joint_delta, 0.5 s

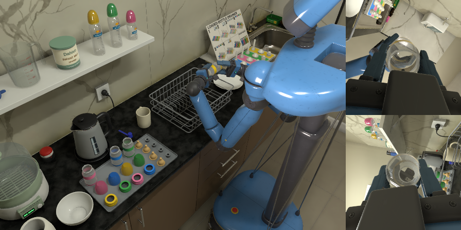R joints -3 -9 140 71 -51 28, 458 -34 273, 60 76 23, 34 1 -94, 53. L joints 4 12 134 76 -88 76, 461 24 274, 28 -95 -11, 34 0 94, 56. Torso joints 590. Base. Camera -331 1143 1152, 52 -54 -66, -73 -69 -1

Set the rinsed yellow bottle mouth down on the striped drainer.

R500500500499499501491 L500500500500500500524 B500500500
